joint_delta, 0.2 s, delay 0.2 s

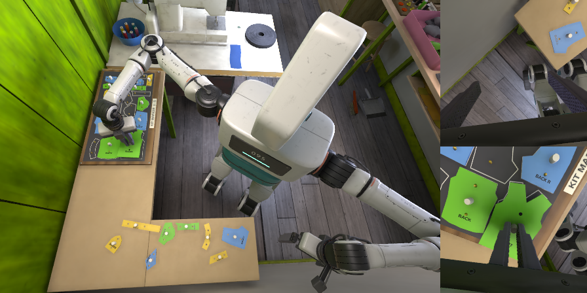R joints 85 109 -89 117 -90 85 -40, 266 -518 68, 0 0 -100, -74 67 0, 12. L joints 142 70 -121 133 -65 93 -121, 300 279 200, 0 0 -100, 0 -100 0, 128. Torso joints 299. Base. Camera 440 -27 958, -39 -14 -91, -51 86 9

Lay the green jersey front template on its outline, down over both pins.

R490507486502493477471496 B500500500
